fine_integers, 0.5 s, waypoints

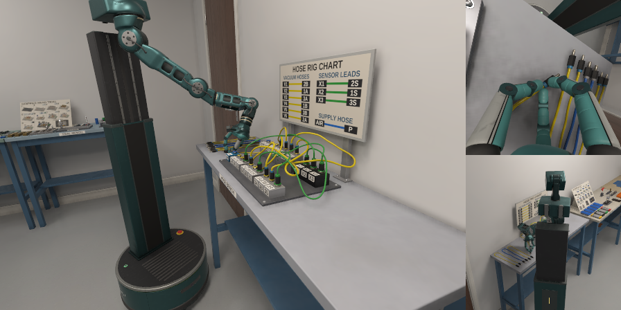R 381 253 897, -52 -20 -83, -69 67 28, 9, tips 0 -10 151, 16 9 153, -10 6 151. Base. Camera 1156 -603 1230, -63 71 -30, 76 65 -6
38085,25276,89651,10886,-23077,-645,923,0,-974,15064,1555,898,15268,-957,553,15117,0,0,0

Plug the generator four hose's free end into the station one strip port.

38085,25276,91151,10872,-23078,-671,0,0,-763,15008,588,417,14860,-548,305,14849,-6,0,-4
